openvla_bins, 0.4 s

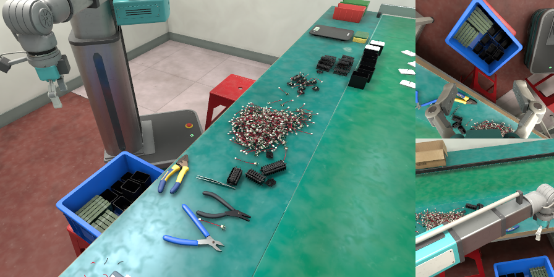R -367 -100 701, 1 76 65, -22 -63 74, 70. Camera 1343, -1 -76 -65

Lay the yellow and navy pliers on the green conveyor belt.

142 128 128 124 117 125 254
